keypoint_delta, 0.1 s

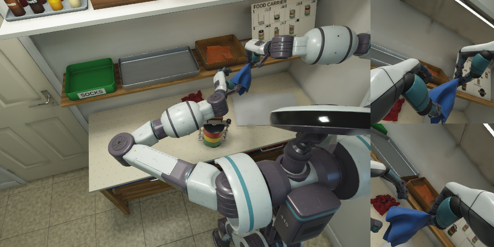R 315 711 896, 9 94 32, -51 -24 83, 0, tips 17 41 154, 30 57 153, 6 63 155. L 231 773 828, 69 46 56, 51 24 -83, 76, tips 22 -9 154, 30 -106 154, 6 -107 155. Base. Camera 2036, -2 81 58, 100 2 0

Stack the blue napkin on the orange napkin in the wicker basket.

R500500500t507533488i498486493m501491495 L509504507498499504502501497t500499500i500502500m500501500 B500500500
